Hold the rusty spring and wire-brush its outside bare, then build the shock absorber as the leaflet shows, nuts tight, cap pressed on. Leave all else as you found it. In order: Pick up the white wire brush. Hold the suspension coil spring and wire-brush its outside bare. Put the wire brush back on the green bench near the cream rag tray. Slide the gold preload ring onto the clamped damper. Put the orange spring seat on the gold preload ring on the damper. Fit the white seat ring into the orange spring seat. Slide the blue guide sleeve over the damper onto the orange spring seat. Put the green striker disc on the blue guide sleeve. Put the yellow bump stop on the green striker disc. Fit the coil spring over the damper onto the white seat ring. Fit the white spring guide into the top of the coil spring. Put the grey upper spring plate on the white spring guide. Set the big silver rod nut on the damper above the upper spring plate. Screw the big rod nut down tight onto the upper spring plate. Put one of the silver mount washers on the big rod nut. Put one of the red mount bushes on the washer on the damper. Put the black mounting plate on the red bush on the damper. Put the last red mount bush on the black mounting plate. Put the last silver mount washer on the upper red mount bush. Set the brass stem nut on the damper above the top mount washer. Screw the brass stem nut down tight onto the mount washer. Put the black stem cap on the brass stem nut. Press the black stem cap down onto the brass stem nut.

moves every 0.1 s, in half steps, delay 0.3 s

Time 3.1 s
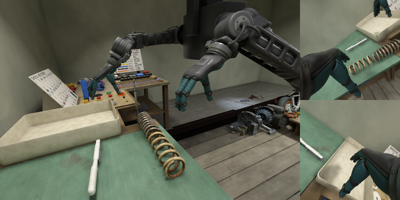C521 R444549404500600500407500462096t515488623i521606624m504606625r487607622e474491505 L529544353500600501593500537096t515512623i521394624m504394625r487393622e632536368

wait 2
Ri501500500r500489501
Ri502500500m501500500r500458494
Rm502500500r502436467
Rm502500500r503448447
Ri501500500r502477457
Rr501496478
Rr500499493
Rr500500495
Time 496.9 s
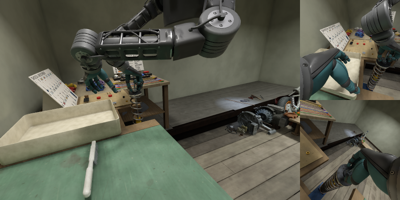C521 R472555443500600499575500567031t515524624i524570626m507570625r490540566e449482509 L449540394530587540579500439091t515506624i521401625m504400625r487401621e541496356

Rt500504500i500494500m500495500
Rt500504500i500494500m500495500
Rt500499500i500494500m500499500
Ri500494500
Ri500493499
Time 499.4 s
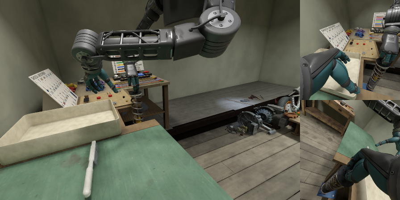C521 R473555442501600500501500400011t516531624i524554625m507561625r490543556e468494555 L450540394530587540579500439091t515506624i521401625m504400625r487401621e541496356

R489502500500614503500
R490502501500614503500
R491502503500616503500
R493500504501616501500e597538399
R494500506501606501500t501522493i499495498e575524399
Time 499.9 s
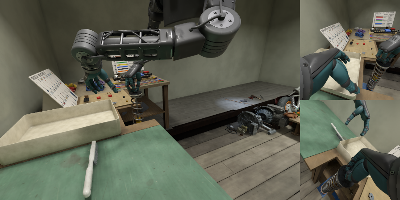C521 R472555441501600499416501446011t515531625i523553625m505561625r490543555e498512546 L450540394531587540579500439091t515506624i521401625m504400625r487401621e541496356

R497500506501586501500t502522493i498493497m500489496e555512416
R500500506503556500500
R499500504503526500500
hold
hold
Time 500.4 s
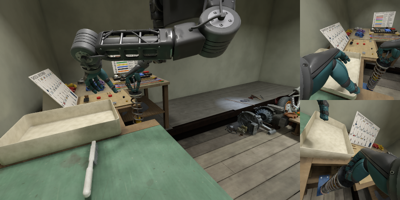C521 R471555441500600499404500528011t515532625i523554625m505562626r490543555e516518524 L449540394530587540579500439091t515506624i521401625m504400625r487401621e541496356

hold
Rt502519493i499493497m500490495r500500501
Rt501510497i500502499m501497498r500498504
Rt500498499i501513501m501505499r500498507
Rt499492500i500514501m500508500r500497509
Rt499491500i500514501m500509500
Rt498492500i500506499m500505500
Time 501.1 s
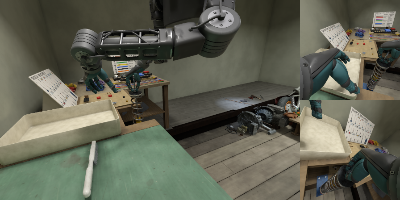C521 R471555442500600500405500531012t516531625i524555625m506562626r490542558e517518522 L450540394530587540579500439091t515506624i521401625m504400625r487401621e541496356

Rt499497500
Rt500501500
hold
Rt500501500
R500500500500488500500
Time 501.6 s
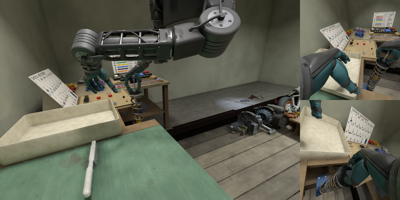C521 R471555442500600500405500531032t515523624i524569625m506570625r490540566e517518523 L449540394530587540579500439091t515506624i521401625m504400625r487401621e541496356

R501504499500466500500
R500504500500438500500
R500502500500412500500e438486588
R501502499500396500500
R501502499499392499500
R501500499500390497500t500501500e394450581
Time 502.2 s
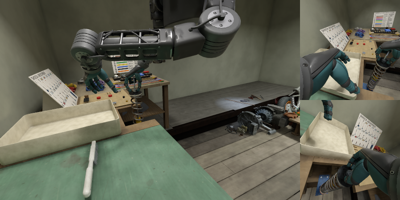C521 R471556442500600500400500497031t515524624i524569625m506570625r490540566e509517535 L450540394530587540579500439091t515506624i521401625m504400625r487401621e541496356

R501500499500390497500
R500500500499392499500
R501500501499394499500
R499500501499402499500
R497498500499420499500t499502500
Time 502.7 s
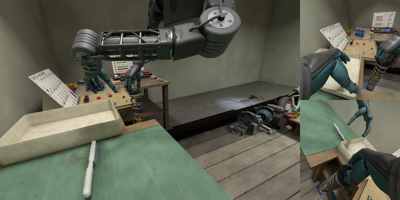C521 R472556441500600501449501414032t516523625i524570625m506570625r490540566e482504554 L449540394530587540579500439091t515506624i521401625m504400625r487401621e541496356

R499498499499442499500t499501500i500497501m500495500
R500500500500470497500
Ri500496500m500495500
Ri500494500m500495500
Ri500494500m500495500
